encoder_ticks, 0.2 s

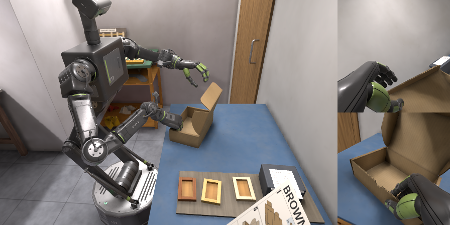R joints 31 39 -59 122 25 -62 69, 403 -37 43, -4 42 -90, 99 15 2, 0, tips 24 42 122, 23 55 126, 3 48 124, -12 47 122, -23 48 108. L joints 60 31 -61 125 10 -76 67, 520 22 276, 55 -26 -79, -79 14 -59, 40, tips 15 -20 124, 22 -74 126, 5 -74 125, -12 -75 122, -27 -77 110. Torso joints 426. Base. Camera 617 -886 694, -24 81 -54, 97 24 -6
2400,2497,1382,3437,2333,1347,2838,0,24,42,122,23,55,126,3,48,124,-12,47,122,-23,48,108,2729,2397,1357,3466,2158,1180,2813,40,15,-20,124,22,-74,126,5,-74,125,-12,-75,122,-27,-77,110,426,0,0,2048

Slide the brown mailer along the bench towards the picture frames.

2393,2506,1383,3415,2342,1361,2833,0,20,77,101,19,31,114,5,40,119,-12,47,122,-28,50,110,2729,2398,1358,3463,2160,1183,2812,40,15,-20,124,22,-74,126,5,-74,125,-12,-75,122,-28,-77,110,425,8,-36,2071
